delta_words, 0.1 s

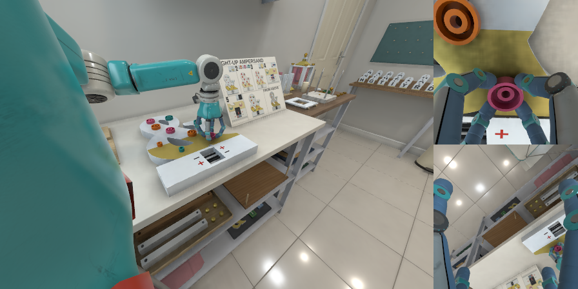R 186 -65 120, 0 100 0, -62 0 78, 126, tips 0 -73 123, 72 0 123, 0 72 123, -72 0 123. L -23 268 454, 0 100 1, 14 -1 99, 31, tips 0 22 123, 22 0 122, 0 -23 123, -23 0 122. Base. Head 52 34. Camera 318, 0 57 82, 100 0 0

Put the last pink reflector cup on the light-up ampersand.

L down 6 tipaway 0 close 15t500491496i488500495m500513495r513500495 E499499
